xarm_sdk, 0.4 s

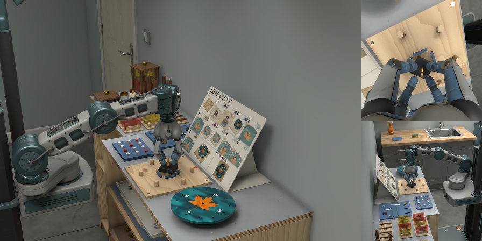R 449 -112 62, 0 0 -100, -38 92 0, 36, tips 0 -27 157, 28 0 158, 0 28 158, -27 0 158. Base. Camera -187 -1594 871, 39 84 -38, 91 -42 0
arm.set_servo_cartesian([448.9, -112.0, 62.1, -179.9, -0.2, -157.5])
arm.set_gripper_position(191)
arm.move_thumb(0.0, -27.2, 157.3)
arm.move_index(27.8, 0.0, 157.5)
arm.move_middle(0.0, 27.9, 157.8)
arm.move_ring(-27.3, 0.0, 157.7)
base.move(0.0, 0.0, 0.0)

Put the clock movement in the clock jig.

arm.set_servo_cartesian([448.8, -113.0, 61.8, -179.9, -0.1, -208.0])
arm.set_gripper_position(192)
arm.move_thumb(0.0, -27.6, 157.4)
arm.move_index(27.8, 0.0, 156.8)
arm.move_ring(-27.2, 0.0, 157.8)
